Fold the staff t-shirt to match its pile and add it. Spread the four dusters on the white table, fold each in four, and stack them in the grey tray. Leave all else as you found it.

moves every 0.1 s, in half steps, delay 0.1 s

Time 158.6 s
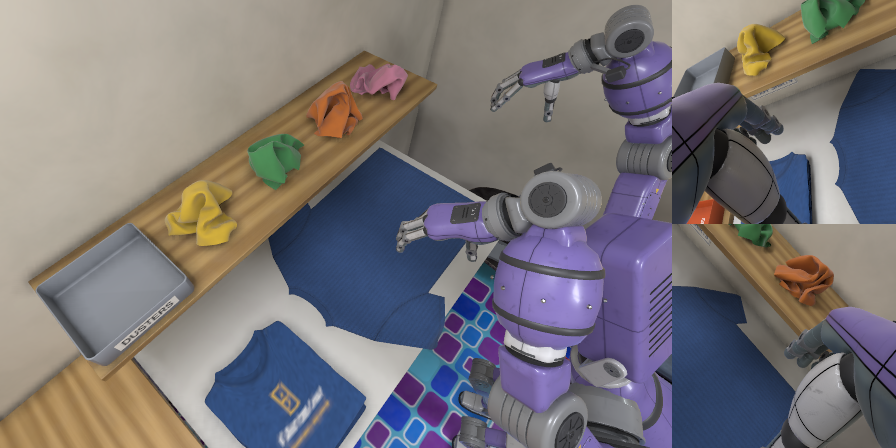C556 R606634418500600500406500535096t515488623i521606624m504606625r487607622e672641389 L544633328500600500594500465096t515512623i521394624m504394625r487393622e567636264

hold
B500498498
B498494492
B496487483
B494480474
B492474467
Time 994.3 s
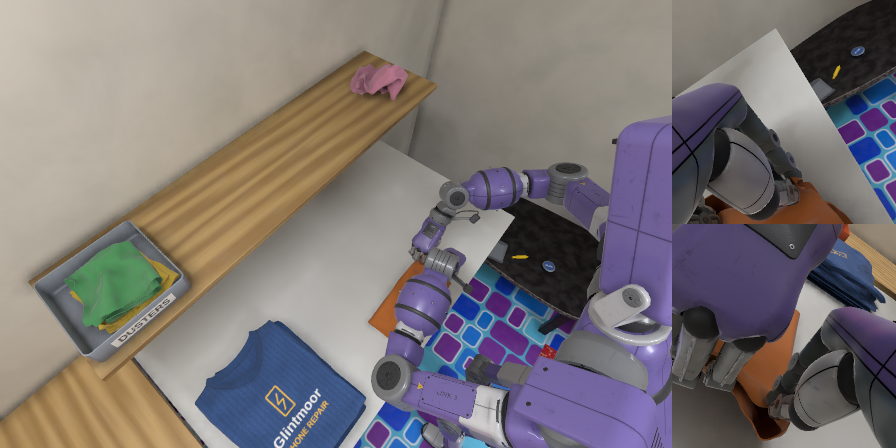C556 R566742379499600491432493427000t515542624i521549625m504547624r487547622e653683405 L583742365502600494438497422000t512465624i521452625m504451626r487453622e532702284

R489488486 L489488486
hold
hold
R500500500
hold
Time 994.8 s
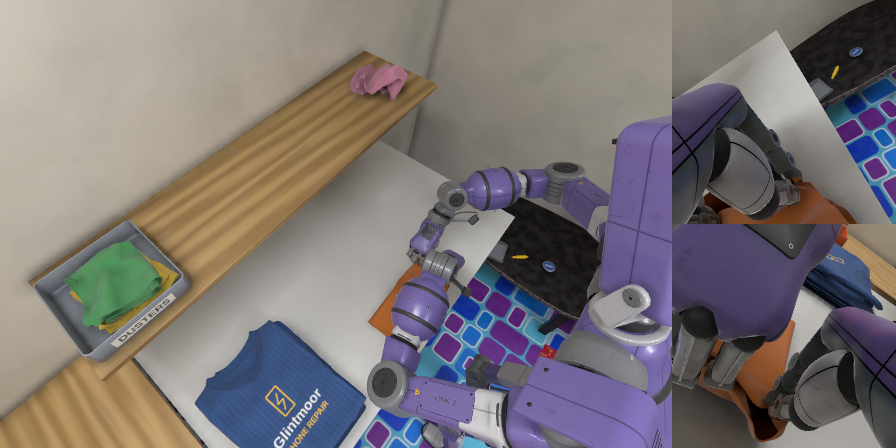C556 R564739376499600491432493427000t515542624i521549625m504547624r487547622e651682405 L581739362502600494438497422000t512465624i521452625m504451626r487453622e530701282

R497498497 L500498497
R489490486501500499500e489492503 L492488486
R481480471e476490504 L481480471501500499500
R473476463503500497500 L474478464503500497500
R471480461 L473480463
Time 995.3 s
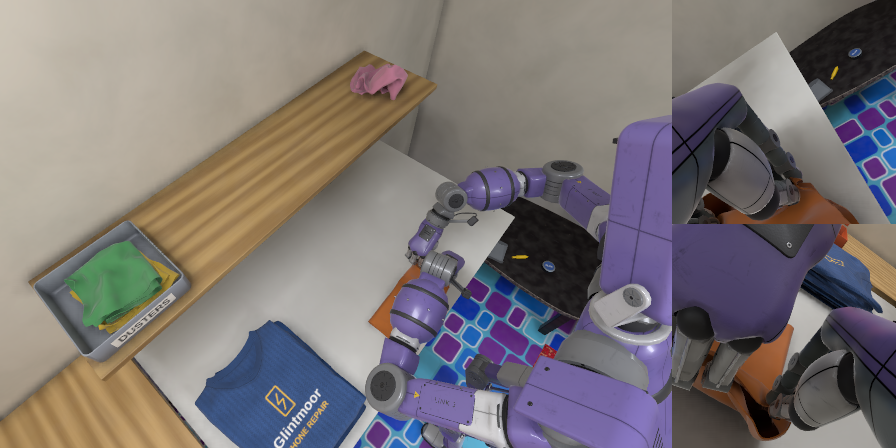C556 R562737373500600492432494426000t514543624i521550626m504547624r487547622e649681406 L579736359502600495437497422000t512465624i521452625m504451626r487453622e528700279

R471484461503500497500 L473484463503500497500
R473490463503500497500 L471490461
R470494460503500497500 L470494460503500497500
R470496460503500497500 L470494460503500497500
R470496460504500499500 L470498460502500496500
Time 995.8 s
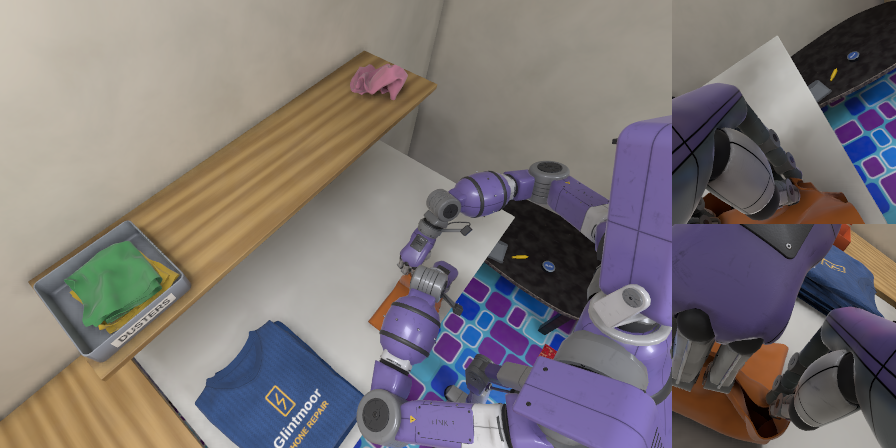C556 R555733363503600494432497426000t514543624i521550626m504547624r487547622e639682405 L572733349504600497437501422000t512465624i521452625m504451626r487453622e524698266

R470500460504500499500 L470500460502500496500
R470504460503500497500 L470504460503500497500
R467508460504500496500e452500485 L470508460506500497500
R468512461504500496500t507541474e454500483 L471514461504500496500
R471516461503500497500e457504481 L470516462504500496500
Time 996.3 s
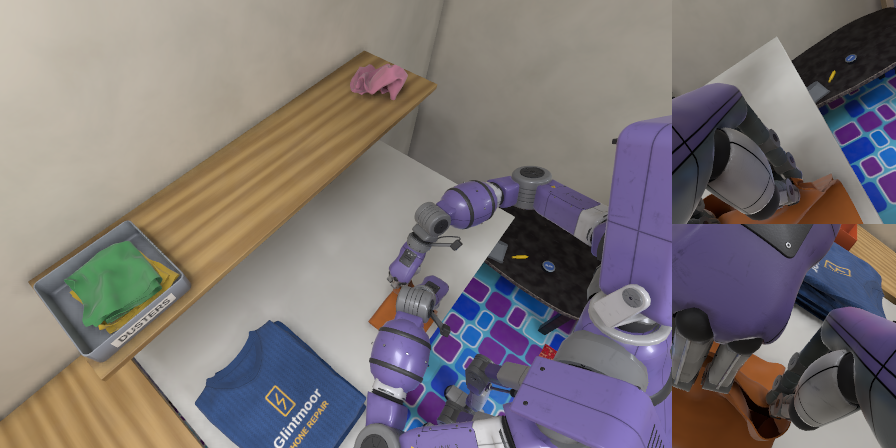C556 R547733353505600498432502426000t514543624i521550626m504547624r487547622e627683401 L564733339507600501438505422000t512465624i521452625m504451626r487453622e522694251

R473522463503500497500m502488493 L471520464503500497500
R471524464506500497500 L473526463503500497500
R474530467506500497500 L475530465504500496500
R477532470504500496500 L477534470504500496500
R481536474503500497500 L481536474504500496500
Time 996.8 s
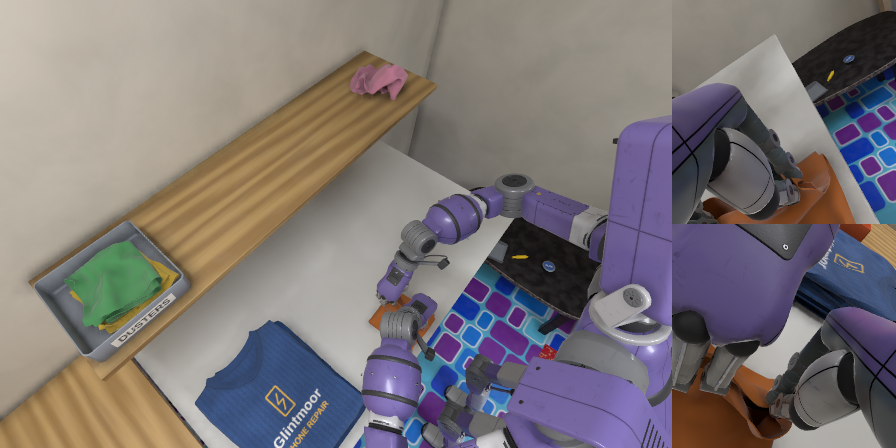C556 R540739344509600502433507427000t514543624i521550626m504547625r487547622e616685395 L557739329510599504438510422000t512465624i521452625m504451626r487453622e523691238

R482542476504500496500 L482542476504500496500
R488546481506500497500 L486544480506500497500e508498479
R489544486506500497500 L489546486506500497500
R493538493 L493538493
R496530496501500499500 L499530496503500497500
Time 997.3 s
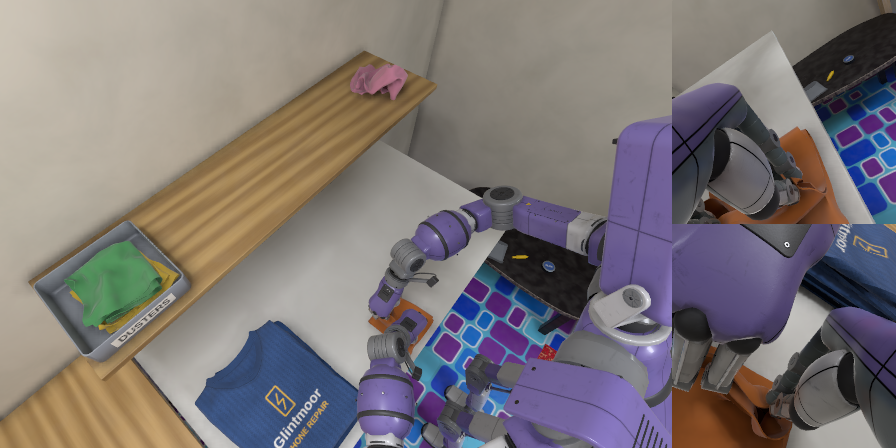C556 R536750338512599505433512427000t514544624i521550626m504547625r487547622e609689389 L553749324513599509438515423000t512465624i521452625m504451626r487453622e526691231

R499516499501500499500 L499516499
hold
L500500500
hold
Rt507540475 Lt508458478
Rt505528484i498485493m501496496r500505500 Lt506468486i498516492m501506495r500495500
R500502500t502503497i500503499m500511500r500511500 Lt504492497i500495499m500490499r500489500
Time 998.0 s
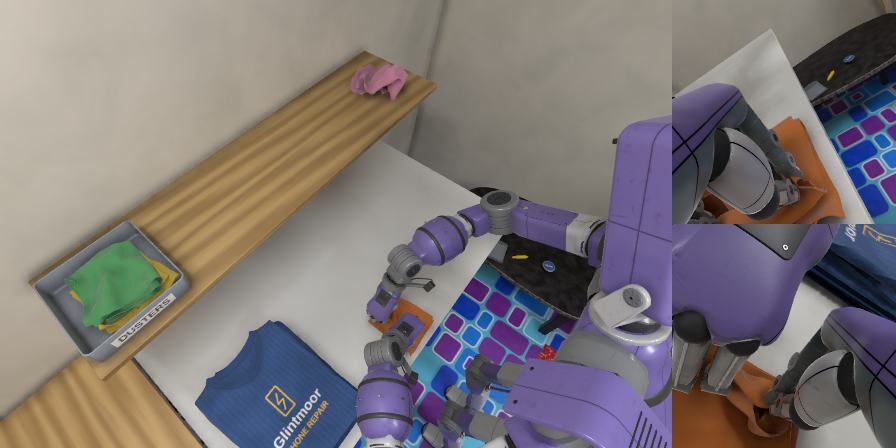C556 R535753338513599506433514427000t514544624i521550626m504547625r487547622e608691387 L552753324515598510438517423000t512465624i521452625m504451626r487453622e527693231

Rt501482501i501517500m501515500r499520500 Lt503510500i500482501m500482499r499480500
Rt500478501i499518499m501520501r500515500 Lt503513501i500480500r500486500
Rt501477502i499516499m501516501r501510500 Lt502516501i499481499m501486500r501490500
Rt500491501i499507500m500508501r501505500 Lt500507501i500493500m500494501r501494500
Rt500499500i500501500m500501500 Lt500501500i500499500
